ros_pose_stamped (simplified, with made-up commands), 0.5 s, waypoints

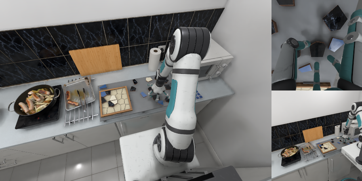R 485 -131 96, 0 0 -100, -58 81 0, 69, tips 0 -42 147, 113 -37 129, 25 34 147, -25 34 147, -113 -37 129. Base. Camera 13 168 898, 57 -14 -81, -24 -97 0
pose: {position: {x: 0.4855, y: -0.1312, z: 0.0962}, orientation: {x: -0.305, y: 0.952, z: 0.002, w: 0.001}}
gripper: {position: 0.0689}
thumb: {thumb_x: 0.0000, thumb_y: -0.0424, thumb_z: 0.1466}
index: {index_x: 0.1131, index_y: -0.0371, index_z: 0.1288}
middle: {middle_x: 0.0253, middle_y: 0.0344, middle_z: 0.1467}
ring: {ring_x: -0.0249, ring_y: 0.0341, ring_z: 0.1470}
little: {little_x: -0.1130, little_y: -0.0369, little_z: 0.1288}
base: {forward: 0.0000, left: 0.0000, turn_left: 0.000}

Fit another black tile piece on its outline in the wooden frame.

pose: {position: {x: 0.4860, y: -0.1292, z: 0.0802}, orientation: {x: -0.305, y: 0.952, z: 0.002, w: 0.002}}
gripper: {position: 0.0272}
thumb: {thumb_x: 0.0000, thumb_y: -0.0268, thumb_z: 0.1466}
index: {index_x: 0.1137, index_y: -0.0364, index_z: 0.1283}
middle: {middle_x: 0.0161, middle_y: 0.0213, middle_z: 0.1469}
ring: {ring_x: -0.0149, ring_y: 0.0210, ring_z: 0.1472}
little: {little_x: -0.1122, little_y: -0.0365, little_z: 0.1291}
base: {forward: -0.0001, left: -0.0002, turn_left: 0.000}
